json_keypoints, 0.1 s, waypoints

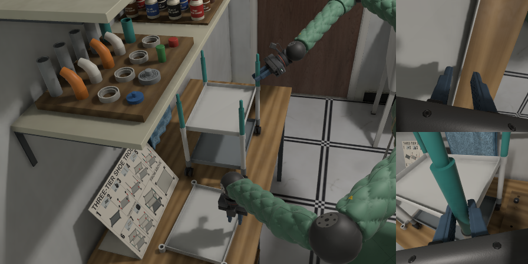R 731 -198 332, 75 51 -41, 56 -83 0, 20. L 698 393 67, 0 0 -100, -100 6 0, 30. Base. Camera 446 1259 1298, 29 -70 -65, -95 -30 -10
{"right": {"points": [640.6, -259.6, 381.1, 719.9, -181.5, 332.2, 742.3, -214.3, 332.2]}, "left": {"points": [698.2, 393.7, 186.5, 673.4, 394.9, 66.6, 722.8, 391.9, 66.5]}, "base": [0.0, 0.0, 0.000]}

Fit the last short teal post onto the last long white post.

{"right": {"points": [640.9, -259.1, 381.9, 713.7, -171.6, 332.7, 749.1, -223.4, 332.9]}, "left": {"points": [697.5, 394.1, 186.6, 673.2, 395.3, 66.5, 722.7, 392.7, 66.6]}, "base": [0.1, 0.0, -0.001]}
